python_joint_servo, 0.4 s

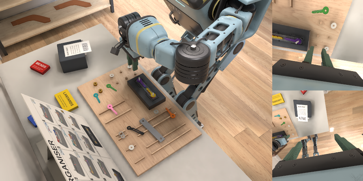R joints 161 48 -94 103 122 -108 59, 438 -249 339, 0 0 -100, 0 -100 0, 110. L joints 129 25 -100 118 93 -81 91, 405 60 67, 0 1 -100, -3 -100 -1, 27. Torso joints 334. Base. Camera 800 732 860, -33 -54 -78, -84 55 -3
right.servo_j([2.808, 0.845, -1.641, 1.795, 2.122, -1.887, 1.024])
right.gripper.move(0.110)
left.servo_j([2.258, 0.428, -1.739, 2.060, 1.620, -1.422, 1.593])
left.gripper.move(0.027)
torso.move(0.334)
base.move(0.000, 0.000, 0.000)

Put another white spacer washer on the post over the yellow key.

right.servo_j([2.810, 0.844, -1.639, 1.793, 2.124, -1.889, 1.024])
left.servo_j([2.241, 0.322, -1.728, 2.005, 1.613, -1.422, 0.976])
left.gripper.move(0.023)
torso.move(0.333)
